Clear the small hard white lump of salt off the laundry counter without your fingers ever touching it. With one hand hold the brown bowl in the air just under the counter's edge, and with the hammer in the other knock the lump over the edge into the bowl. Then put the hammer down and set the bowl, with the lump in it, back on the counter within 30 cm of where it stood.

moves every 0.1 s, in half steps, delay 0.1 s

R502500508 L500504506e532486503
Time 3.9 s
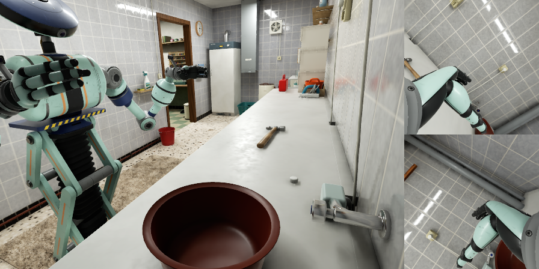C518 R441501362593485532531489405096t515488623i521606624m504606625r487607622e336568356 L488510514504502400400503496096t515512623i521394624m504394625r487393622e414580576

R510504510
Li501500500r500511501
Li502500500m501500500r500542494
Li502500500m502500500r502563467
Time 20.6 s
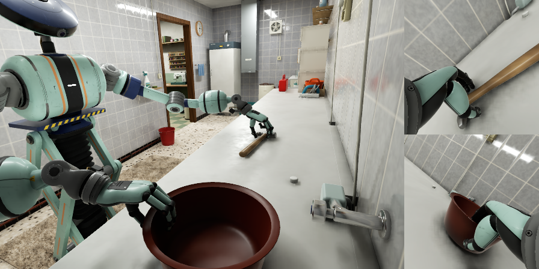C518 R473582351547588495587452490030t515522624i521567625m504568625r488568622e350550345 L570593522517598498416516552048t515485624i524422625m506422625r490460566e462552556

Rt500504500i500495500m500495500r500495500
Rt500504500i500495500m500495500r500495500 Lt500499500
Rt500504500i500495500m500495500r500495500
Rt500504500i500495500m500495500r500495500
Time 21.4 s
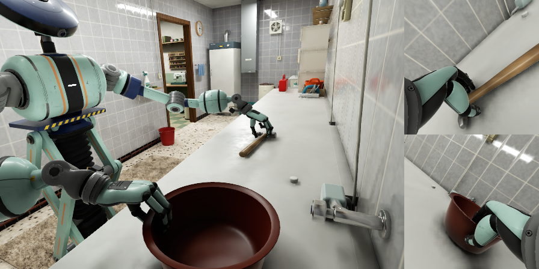C518 R474582351547588495587452490008t515531624i521555626m504555625r488556622e349550345 L570593522517599498417516553040t515481625i524426625m506426625r490460566e462552556

Rt500502499i500498499m500500499r500495500 L500508502t500495499i500504500m500505500
Rt501517494i499490495m500497497r500495500 L500508504t500496500i500504500m500505500
Rt504534484i498480489m500492495r501494497 Lt500497500i500504500m500500499
Rt506543474i498475485m501488493r501491496 L500508504t500497500i500504500m500499500
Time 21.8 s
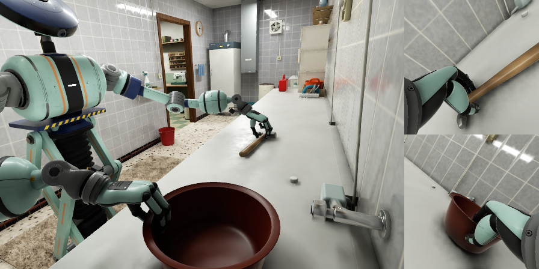C518 R474582351547588495587452490001t516535624i521551625m504551623r487551623e349550345 L570593522517599498417516553030t515476624i524430625m506430626r490460566e462552556

R498502510t504535482i498479489m501493497 Lt500496500i500499500
Rt502530485i498482490m500495497r501492496 L500508504i500499500
Rt503534482i498479489m498493497r502492496 Lt500496500
Rt502531484i498480489m499495497r502493497 Lt500496500
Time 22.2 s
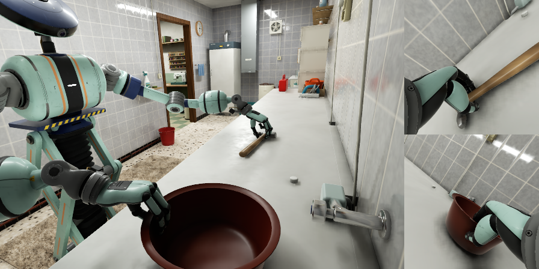C518 R473582351547588495587452490000t517537623i521551625m505550623r487549622e349550345 L569593522517599498417516553028t515472624i524429625m506429626r490460566e462552556

Rt501529486i498481490r502494497 Lt500496500
Lt500497500
Lt500497500
Lt500497500
Lt500497500
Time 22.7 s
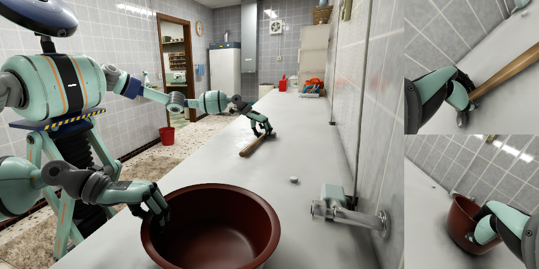C518 R473582351547588495587452490000t517537623i521551625m504549623r488549622e349550344 L569594522517599498417515553023t515467624i524429625m506428626r490460566e462552556

Lt500497500
Lt501490497i499506499m500506498r500500499
Lt503473488i498516496m499515495r500500497
Rt500528486 Lt506459476i497524492m499523490
Lt506458473i497524491m499523489r500500497
Lt507458474i497525491m499524490r500500497
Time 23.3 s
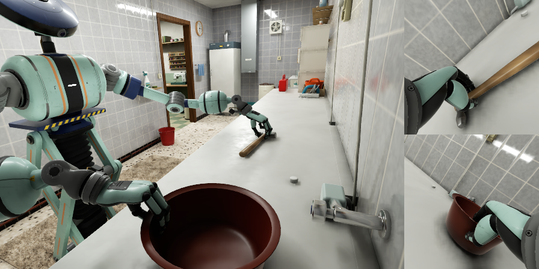C518 R473582351547588495587452490000t517536623i521551625m504549623r488549622e349550344 L569594522517599498417515553017t515463624i523431625m506430625r490460563e462552556

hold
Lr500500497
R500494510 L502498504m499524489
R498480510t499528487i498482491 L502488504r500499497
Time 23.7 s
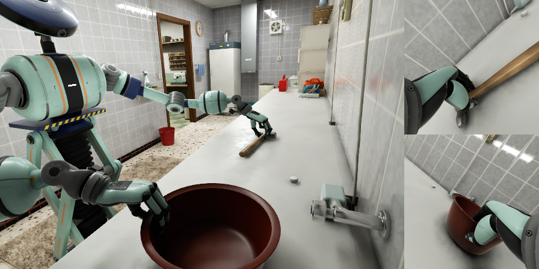C518 R473582351547588495587453490000t517536623i521551625m504549623r488549622e349550344 L569594522517599498417515553017t515463624i523432625m506431625r490460560e462552556

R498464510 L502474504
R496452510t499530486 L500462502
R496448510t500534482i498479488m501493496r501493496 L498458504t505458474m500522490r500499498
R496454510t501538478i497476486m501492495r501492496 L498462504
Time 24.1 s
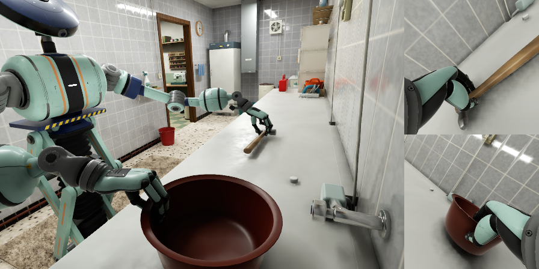C518 R474573351547588495588453490000t517536623i521551625m504549623r488550622e350546343 L570588521517599498417515553016t517463624i523432625m505433624r490459557e462551557

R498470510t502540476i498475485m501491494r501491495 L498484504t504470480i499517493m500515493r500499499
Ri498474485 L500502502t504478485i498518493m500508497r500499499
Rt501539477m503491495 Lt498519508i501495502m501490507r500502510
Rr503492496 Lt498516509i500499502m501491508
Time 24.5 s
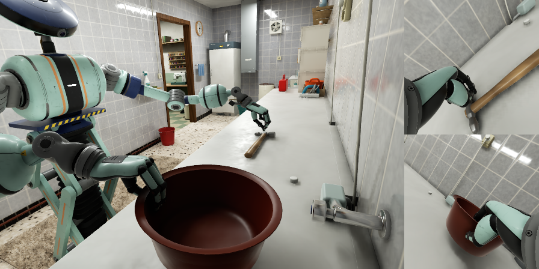C518 R473568351547588495588453490000t517537623i520552625m502549622r486548621e351543342 L570584522517599498417516553000t517443616i524440623m505451618r490457556e463549558

Lt498513507i500501501m501494506
R496498508m498493496 L498498506500500498500i500503501m501501502
Lt500506501i500503500m501500500
R498500508498500498500 Lt500511501i500498500m500495500
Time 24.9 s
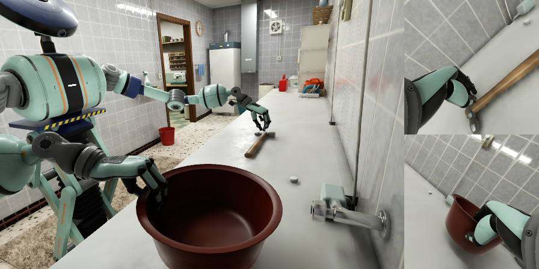C518 R473568351547588495588453490000t517537623i521551625m506549623r488549621e350543342 L570583522518598498417516553000t515457624i524440626m506444625r490460566e462550559

Rm499491495 Lt500514501i500494500m500491500
Lt500513500i500490500m500489500
Lt500512500i500489500m500489500
Lt500511500i500489500m500489500
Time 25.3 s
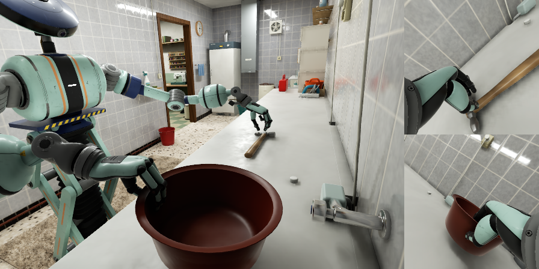C518 R473568351548588495587452490000t517537623i521551625m504549623r488549621e350543342 L570583522518598498417516553024t515473625i524433625m506433625r490460566e462550559

Lt500511500i500489500m500489500
Lt500510500i500491500m500491500
Lm500494500
hold
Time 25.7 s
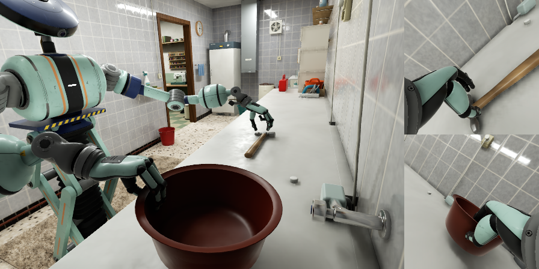C518 R473568351548588495587452490000t517537623i521551625m504549623r488549621e350543342 L570583522518598498417516553050t515486625i524420625m506420625r490460566e462550559

Rt499539477m501491494
hold
L500506502498500502500
L500516502494492506500
L500528504490486510500
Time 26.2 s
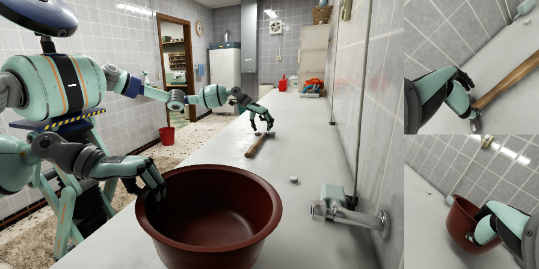C518 R473568351548588495587452490000t517537623i521551625m503549623r488549621e350543342 L570583522517598497416516552054t515487625i524419625m506419625r490460566e462550559

L500540504492488508500
L500542504496492504500
L500530504498498502500
hold
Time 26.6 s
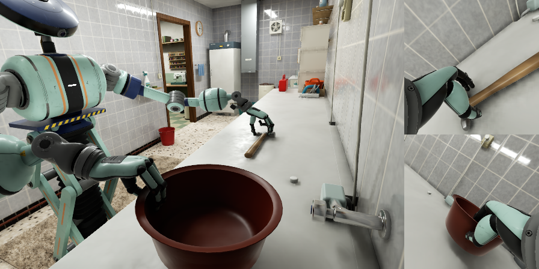C518 R473568351548588495587452490000t517537623i521552625m503549623r488549621e350543342 L569590522513599494412514544054t515487625i524419625m506419625r490460566e462551557

hold
hold
Lt500497500i500501500m500501500
Rt498538478i498475486m502490494r501491495 L500508504t500496499
L500512504t501488498i500505499m500505499r500500499
